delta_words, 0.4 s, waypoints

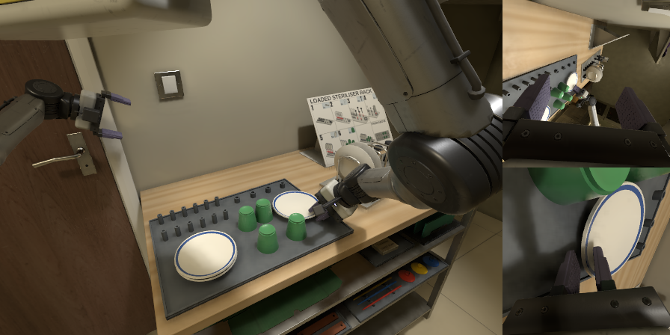R 170 442 576, -48 77 42, -58 -64 50, 22. L -388 165 694, 76 45 48, 44 -89 14, 94. Base. Camera 474, -3 45 89, 100 6 0

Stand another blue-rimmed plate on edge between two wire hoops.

R left 1 down 2 away 1 tipaway 0 close 22 B500500500
